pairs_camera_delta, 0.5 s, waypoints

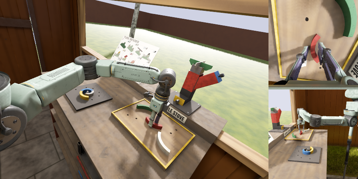R 96 162 643, -17 85 50, 60 -31 73, 31. Base. Camera 494, 17 -85 -50

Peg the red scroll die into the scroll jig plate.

position x=-2 y=+8 z=+5 rotation rx=+0.6 ry=-0.5 rz=-0.6 | base forward=-1 left=+0 turn_left=+0.0
